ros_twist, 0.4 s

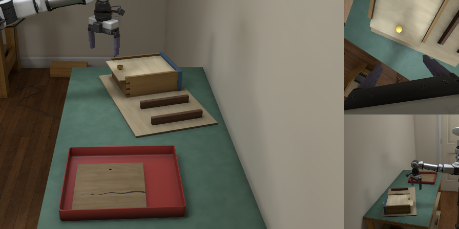R 820 95 203, 1 1 -100, 25 -97 -1, 110. Base. Camera -182 -1336 865, 61 63 -48, 73 -68 4

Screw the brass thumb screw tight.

twist: {linear: {x: -0.078, y: -0.010, z: 0.017}, angular: {x: 0.00, y: 0.00, z: 0.00}}
gripper: {position: 0.110}
cmd_vel: {linear: {x: 0.000, y: 0.000}, angular: {z: 0.000}}
